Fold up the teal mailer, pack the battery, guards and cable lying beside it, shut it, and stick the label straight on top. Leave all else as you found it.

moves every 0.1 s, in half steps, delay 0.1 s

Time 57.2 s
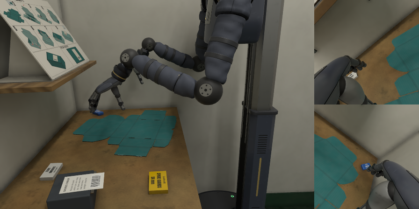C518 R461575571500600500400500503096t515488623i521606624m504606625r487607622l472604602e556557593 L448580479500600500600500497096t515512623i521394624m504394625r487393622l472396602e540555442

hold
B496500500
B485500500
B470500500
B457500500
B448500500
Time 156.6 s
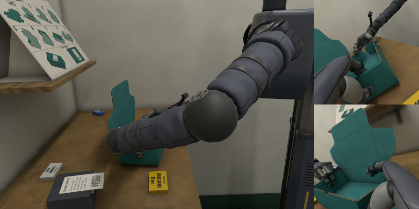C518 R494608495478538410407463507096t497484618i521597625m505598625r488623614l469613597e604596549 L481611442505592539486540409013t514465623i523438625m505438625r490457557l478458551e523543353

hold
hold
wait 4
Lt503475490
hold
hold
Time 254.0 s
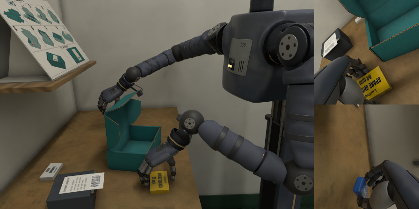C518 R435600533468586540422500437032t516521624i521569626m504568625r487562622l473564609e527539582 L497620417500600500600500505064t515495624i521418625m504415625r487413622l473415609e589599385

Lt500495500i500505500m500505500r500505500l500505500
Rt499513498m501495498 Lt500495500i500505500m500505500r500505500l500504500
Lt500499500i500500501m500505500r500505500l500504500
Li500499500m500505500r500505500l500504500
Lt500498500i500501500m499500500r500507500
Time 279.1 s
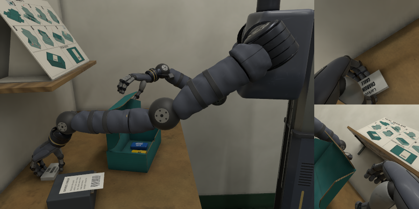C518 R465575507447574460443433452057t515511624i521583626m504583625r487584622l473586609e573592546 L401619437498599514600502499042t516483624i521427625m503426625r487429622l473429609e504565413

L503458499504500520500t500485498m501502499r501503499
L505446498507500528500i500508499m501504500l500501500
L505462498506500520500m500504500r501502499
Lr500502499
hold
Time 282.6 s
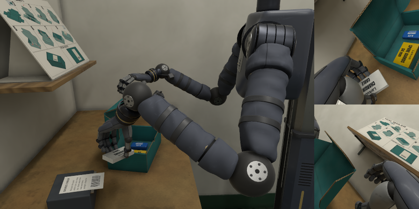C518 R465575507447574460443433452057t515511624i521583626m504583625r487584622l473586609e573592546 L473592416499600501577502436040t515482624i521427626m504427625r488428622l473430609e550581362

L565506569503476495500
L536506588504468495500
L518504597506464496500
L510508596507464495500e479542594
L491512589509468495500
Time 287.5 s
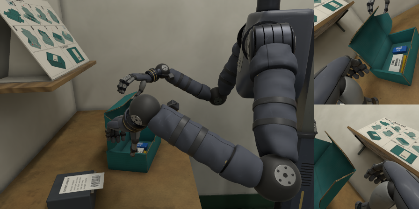C518 R465575507447574460443433452057t515511624i521583626m504583625r487584622l473586609e573592546 L472587416482594529551534421059t515491625i521416626m504416625r488416622l473414610e559581359

L467478500528508520500
L463478502528510520500
L459478507528510520500
L449476522524508518500
L441472536520506514500
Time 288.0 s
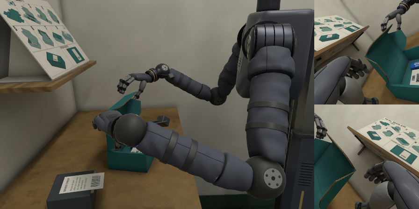C518 R465575507447574460443433452057t515511624i521583626m504583625r487584622l473586609e573592546 L460580419470578554535562430059t515491625i521416626m504416625r488416622l473414610e553586368

L437470548512502508500
L442474552
L466484535
hold
L500500500
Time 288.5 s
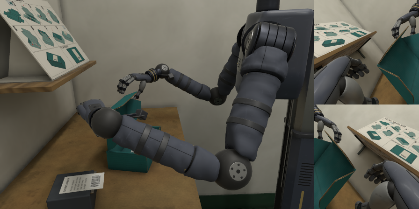C518 R465575507447574460443433452057t515511624i521583626m504583625r487584622l473586609e573592546 L448575429468574558533567433059t515491625i521416626m504416625r488416622l473414610e541585374

L501500498
R499500497 L501500503t500499500i500499500r500501500
R496500480 L506500520t500495500i499501500m500502500
R494500462e492500494 L511500536t500499500m500501500
R494500453e491496500 L514500544t500496500m500501500
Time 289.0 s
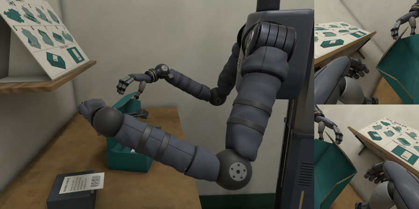C518 R464575503447574460443433452057t515511624i521583626m504583625r487584622l473586609e572592545 L449575433468574558533567433056t515488625i521417626m504418625r488416622l473414610e541586376

R496500454e492498494 L515500543t500501500m500499500
R504498464e499504488 L518500531
R513500473500504500500e510506498 L524500520500498500500
R516502481497514501500e524510496 L522502510503486499500
R515504487493526501500e534518479 L517504506508474497500
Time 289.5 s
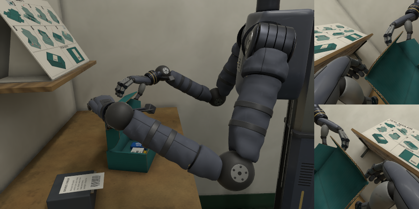C518 R466575494444574463440432458057t515511624i521583626m504583625r487584622l473586609e573593543 L455575440464574557538567437057t515489625i521417626m504417625r488416622l473414610e546589378

R514504489490532502500e537524460 L515504505510470498500
R511504490492532503500t500500501e538524449 L515502505509470500500
R510504489492530503500e536522438 L515504505509468500500
R512504488491528505500t501500501e537520436 L515504505509472500500
R518504491494518508500e538514467 L521504503509484504500t501501500
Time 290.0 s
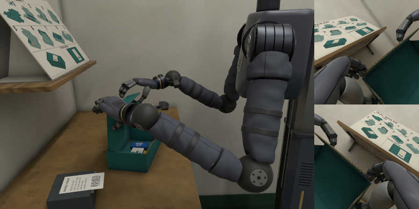C518 R469576492433569473433428480057t514511625i521583626m504583625r487584622l473586609e583599530 L458576441450570552553572454057t514489625i521417626m504417625r488416622l473414610e560596386

R524506492496504509500t502500500e537506502 L525506499507496508500t502501500
R527508495498498510500e537502520 L529508496507502508500
R529508494497496512500t503500500e535502528 L528508493507504508500
R524510496495492511500e526496548 L523508493509508509500
R519510498495488511500e517490561 L518510495511512510500t502500500
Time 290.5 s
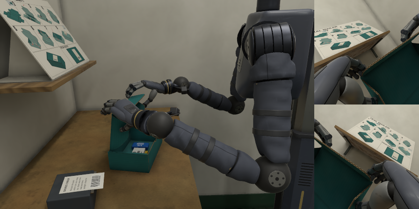C518 R475577490427561470441421482058t515511625i521583626m504583625r487584622l473586609e592599535 L465577440446561557546579459058t514490624i520417626m504417625r488416622l473414610e571597384

R516512499494486513500 L515512496511514510500i501500500
R517512497494484513500 L515514496510516507500
R517514497492476512500 L516516494510524507500t502500500i501501499
R516516499492468512500t502500499 L515518492513532506500
R514518502490464511500 L512518493513534506500
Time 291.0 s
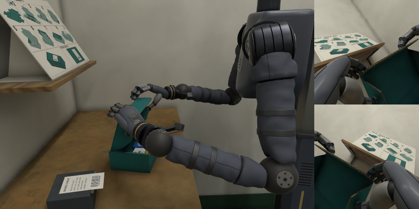C518 R480580488428550452455414477058t515511624i521584626m504583625r487584622l473586609e591590560 L469581439455551573532586460058t515489624i521416625m504417625r488416622l473414610e572597383

R513520504491464509500i501499499 L512518493511534505500i500503500
R512520503496466503500t501500500i501498499 L509518495506534501500
R508518502499466497500 L506518496501534498500
R504518500500466496500t499500501 L504518497497534496500
R503518499503468495500 L501518498495532496500
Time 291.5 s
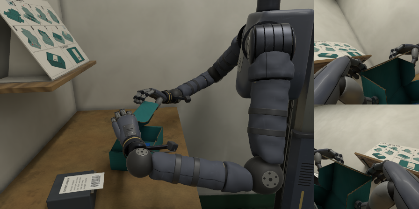C518 R483585489446546429466412468057t516511624i522583625m504583625r487584622l473586609e573566582 L473585438480546586518588456058t516489624i521417625m504417625r488416622l473414610e560595381

R503518499503468495500 L503518499495532496500t500500499
R505518498503468493500i499499501 L504516497495530496500
R512518499509478491500 L509518495489520495500t499500500
R516520499513490491500 L514520493484510497500i499503501
R521520499514494489500 L520520494481506498500
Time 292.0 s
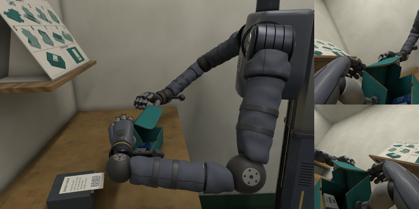C518 R486591489466554423468416455058t515511625i521583626m504583625r487584622l473586609e563554584 L475591437501554584511584446058t516489624i521416625m504417625r488416622l473414610e551591377

R519516498514496489500 L518516495484504497500
R510510498510498494500 L508510497490502498500i500503500
hold
L500502500
hold
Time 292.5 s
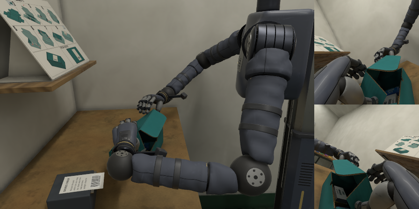C518 R489593488471561426465421449057t515511625i521583626m504583625r487584622l473586609e562551585 L478593436504560580511579440057t515489624i520417626m504417625r488416622l473414610e552590374

Li501502499
R500500500
hold
R501500498
hold
Ri501498499
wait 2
Re505508498
Re517526497
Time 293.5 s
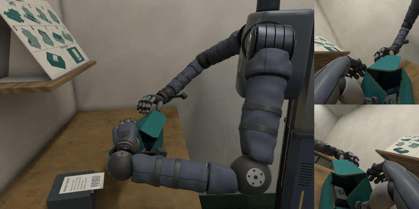C518 R489593488471561426465421449057t515511625i521582625m504583625r487584622l473586609e563552585 L478593436504560580511579440057t515489624i521417625m504417625r488416622l473414610e552590374

Ri500499501e525538494 Li500502501
Re527540491
R500498500e526540488
Re525540485 Li499501500
Ri499500500e526540483
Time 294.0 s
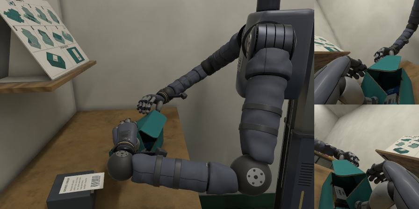C518 R489593488471561426465421449057t515511625i521582626m504583625r487584622l473586609e570562582 L478593436504560580511579440057t515489624i521418626m504417625r488416622l473414610e552590374

Re525542481
Ri500501500e524542478
Re523542475
Re523544471
Re525544466 Li501501499
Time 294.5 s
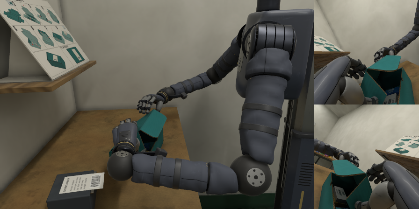C518 R489593488471561426465421449057t515511625i521583626m504583625r487584622l473586609e576574576 L478593436504560580511579440057t515489624i520417626m504417625r488416622l473414610e552590374

Re523546460
Re524546454
Re522548449
Re519548441
Re519548432
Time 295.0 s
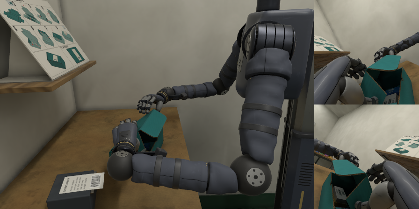C518 R489593488471561426465421449057t515511625i521583626m504583625r487584622l473586609e583587563 L478593436504560580511579440058t515489624i521417625m504417625r488416622l473414610e552590374

Re516544424 Li500502501
Re510534432
hold
hold
hold
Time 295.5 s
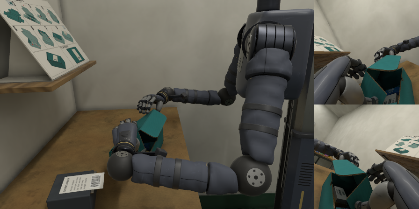C518 R489593488471561426465421449057t515511625i521583626m504583625r487584622l473586609e585594550 L478593436504560580511579440058t515489624i521417626m504417625r488416622l473414610e552590374

R505506498 L510478485496494503500
R510510494 L522458468495486506500
R510508494503498499500i500498499 L541456464496478509500i500500499
L558464477495472511500i500499500
L568476501495470511500
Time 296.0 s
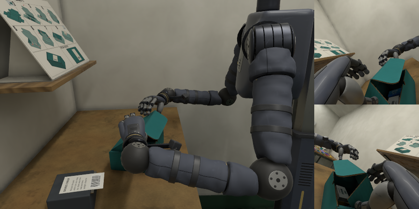C518 R490594487472562426465422448058t515511625i521584625m504583625r487584622l473586609e586594550 L485585429487563576516577438057t515489624i521418625m504417625r488416622l473414610e568589368

L571486523497470507500i500499500
L558494536498476504500
Ri501497501 L544502543501482503500
L538506545502486501500
L539508548502486501500
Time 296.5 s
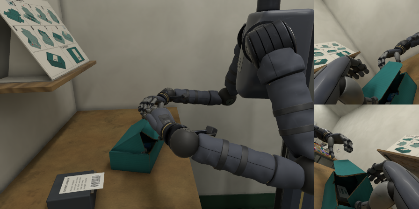C518 R490595487472562426465422448058t515511625i521583625m504583625r487584622l473586609e586594550 L499584439469564570526577442057t515489624i521417625m504417625r488416622l473414610e592590375

L550512566502480501500e580492545
L557518585502476501500e589480536
L545524592502474501500e564478519
L526532594502476501500e532490515
Ri500497500 L513538595502478501500e513504528
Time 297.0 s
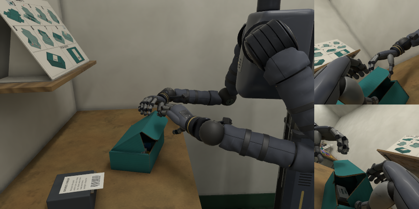C518 R490594487472562426465422448057t515511625i521583626m504583625r487584622l473586609e586594550 L510590461454563563537578450057t515489624i521417625m504417625r488416622l473414610e610587383

L506540589502480501500e503512539
L496530560501488503500e484514519
Ri499498500 L486522524e466514488
L483522503500500500500e464510474
L487522498
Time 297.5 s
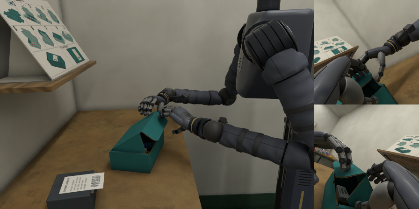C518 R490595487472562426465422448057t515511625i521583626m504583625r487584622l473586609e586594550 L509597474447561559541579454057t515489624i521417625m504417625r488416622l473414610e606590386

R500502500503500499500 L489524499
R502502501504500497500 L490524502
R502502501506500496500 L490526502r499502500
R504504502509498495500i501501500 L490528502
R506504501512496494500 L490526502
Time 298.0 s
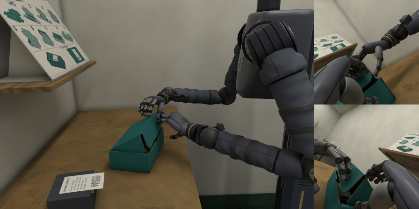C518 R491595488474566429463425444057t515511625i520582626m504583625r487584622l473586609e586593553 L507604474447561559541579454057t515489624i521417625m504417625r488416621l473414610e596590377

R507506499514496493500i501501500 L493526501r499501500
R506508501516496490500 L500526500l499501500e436488452
R508510502518498491500 L504524497r499500500e441486456
R504506500512498494500 L502516496r500499500l498501500
L500506500l497500500
